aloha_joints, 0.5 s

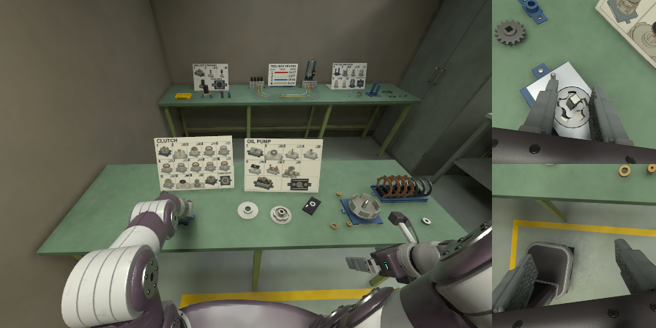R joints 60 -4 -2 147 39 44 72, 249 -324 1134, 39 18 -90, 32 -95 -5, 94. L joints 10 18 86 43 -99 26 -50, 534 369 920, 47 53 -71, 75 -67 0, 38. Torso joints 780. Base. Camera 26 3 1664, 75 3 -66, 3 -100 0
[0.170, 0.307, 1.494, 0.756, -1.736, 0.462, -0.871, 0.41, 1.055, -0.079, -0.034, 2.568, 0.675, 0.767, 1.262, 1.00, 0.780, 0.000, 0.000, 0.000]

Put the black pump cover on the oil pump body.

[0.147, 0.162, 1.485, 0.891, -1.677, 0.472, -0.918, 0.41, 1.054, -0.079, -0.034, 2.568, 0.675, 0.766, 1.263, 1.00, 0.780, 0.000, 0.000, 0.000]
